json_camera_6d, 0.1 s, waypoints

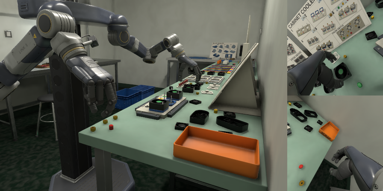R -111 36 511, -1 97 26, 88 13 -45, 23, tips 15 28 124, 24 66 126, 6 66 125, -10 40 66, -22 39 59. L 249 -86 1099, 0 97 26, -91 -11 40, 72, tips 15 -3 124, 24 -90 125, 7 -90 125, -10 -40 66, -21 -39 59. Base. Camera 267, 0 -97 -26
{"right": {"position": [-0.111, 0.036, 0.511], "rotation": [0.468, -0.224, 0.855, 0.884, 0.128, -0.450], "gripper": 0.023, "thumb": [0.015, 0.028, 0.124], "index": [0.024, 0.066, 0.126], "middle": [0.006, 0.066, 0.125], "ring": [-0.010, 0.040, 0.066], "little": [-0.022, 0.039, 0.059]}, "left": {"position": [0.249, -0.086, 1.099], "rotation": [-0.411, 0.233, -0.882, -0.912, -0.106, 0.397], "gripper": 0.072, "thumb": [0.015, -0.003, 0.124], "index": [0.024, -0.090, 0.125], "middle": [0.007, -0.090, 0.125], "ring": [-0.010, -0.040, 0.066], "little": [-0.021, -0.039, 0.059]}, "base": [0.000, 0.000, 0.000]}

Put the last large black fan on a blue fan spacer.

{"right": {"position": [-0.112, 0.036, 0.511], "rotation": [0.468, -0.225, 0.855, 0.884, 0.128, -0.450], "gripper": 0.023, "thumb": [0.015, 0.028, 0.124], "index": [0.024, 0.066, 0.125], "middle": [0.006, 0.066, 0.125], "ring": [-0.010, 0.040, 0.066], "little": [-0.021, 0.039, 0.060]}, "left": {"position": [0.249, -0.068, 1.106], "rotation": [-0.415, 0.234, -0.879, -0.910, -0.106, 0.402], "gripper": 0.072, "thumb": [0.015, -0.003, 0.124], "index": [0.024, -0.091, 0.125], "middle": [0.006, -0.091, 0.125], "ring": [-0.010, -0.041, 0.065], "little": [-0.021, -0.039, 0.058]}, "base": [0.000, 0.000, 0.000]}
